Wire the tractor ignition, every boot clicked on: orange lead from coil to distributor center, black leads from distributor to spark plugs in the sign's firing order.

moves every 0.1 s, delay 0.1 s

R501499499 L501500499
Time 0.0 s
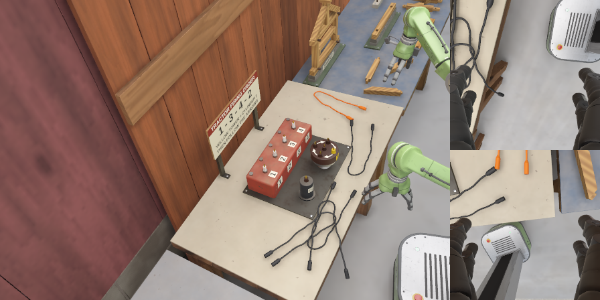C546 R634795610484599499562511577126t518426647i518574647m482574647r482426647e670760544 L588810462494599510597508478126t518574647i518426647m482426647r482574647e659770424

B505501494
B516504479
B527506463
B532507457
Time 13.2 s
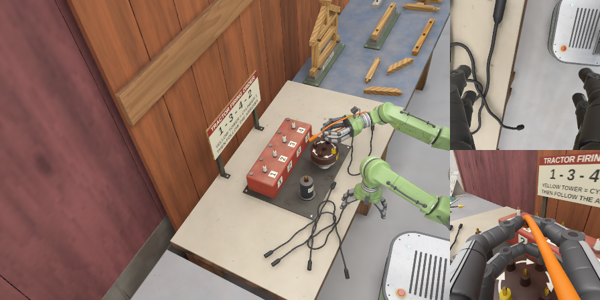C546 R550808547403506477477497597001t519492648i518509648m482506644r482494644e676815521 L574839476495599511594508466126t518574647i518426647m482426647r482574647e639798429

Rt500520490i500474486m500485493r500514493
Rt500521489i500473485m500484492r500515492
Ri500471484m500483491r500516491
Rt500522488i500470483m500482490r500518490
R500500500t500523487i500469482m500481489
Rt500524487i500468481m500480489r500520489
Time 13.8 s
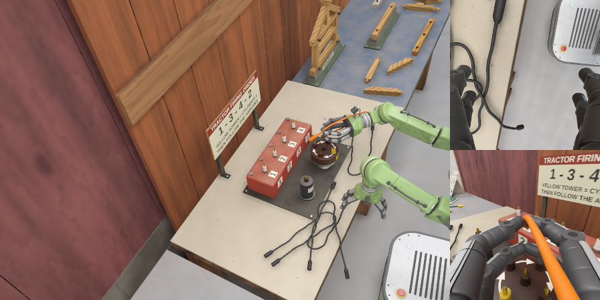C546 R550808547403506477477497597001t519492648i518509648m482505644r482495644e676815521 L574839476495599511594508466126t518574647i518426647m482426647r482574647e639798429

R501499500t500525486i500467480m500479488r500521488
Ri500466479m500478487r500522487
Rt500526485i500465478m500477486r500523486
Rt500527484i500464477m500476485r500524485
R505499505501499498500t500528484i500463476m500475485r500525485
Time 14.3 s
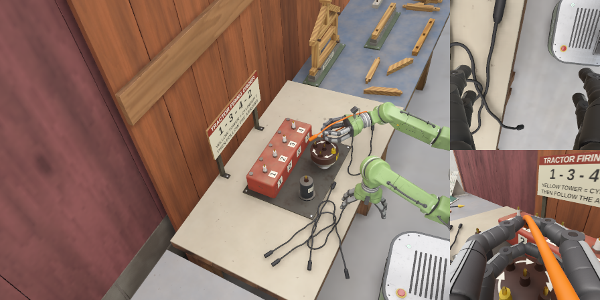C546 R550808547403506477477497597001t519492648i518509648m482505644r482495644e676815521 L574839476495599511594508466126t518574647i518426647m482426647r482574647e639798429

R512496513502497494500t500529483i500462475m500474484r500526484
R518495522503495491500t500529482i500461474m500473483r500527483
R523495530503493488500t500530481i500460472m500472481r500528482
R525495535503493485500i500459471r500529481
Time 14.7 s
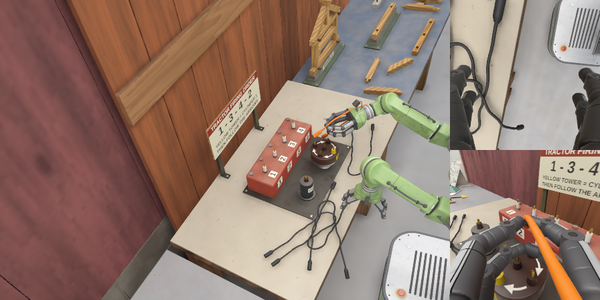C546 R556808554405517472471497596001t519492648i518509648m482505644r482495643e674814522 L574839476495599511594508466126t518574647i518426647m482426647r482574647e639798429

R524496538504493484500t500531480i500458470m500470480r500529480
R520497540505493484500t500532479i500457469m500469479r500530479
R515498541506494483500
R512500543507495483500
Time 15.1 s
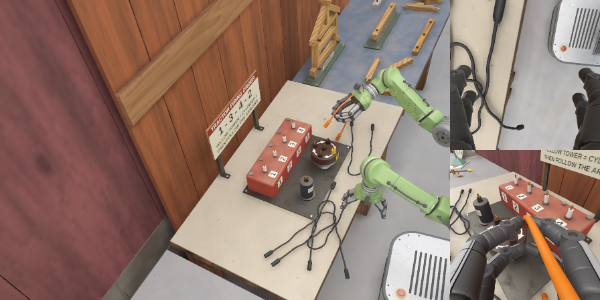C546 R566807570415540464461500592000t518494647i518508648m482505644r482495643e664810533 L574839476495599511594508466126t518574647i518426647m482426647r482574647e639798429

R511503545508497483500
R511506546508499484500
R511509546508500484500
R511512546509501484500
